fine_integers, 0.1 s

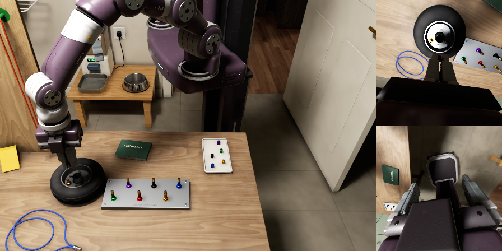R 350 -1 237, 0 0 -100, 0 -100 0, 94. L 496 372 127, -1 0 -100, -96 27 1, 9. Base. Camera 427 1013 747, -29 -70 -65, -93 36 2
35040,-76,23741,31397,1,-31,9400,49619,37247,12725,18971,-24902,-72,903,0,0,0

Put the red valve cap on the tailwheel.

35045,-63,23740,31396,1,-39,9400,49813,37141,12497,20982,-23267,-2,603,13,1,1
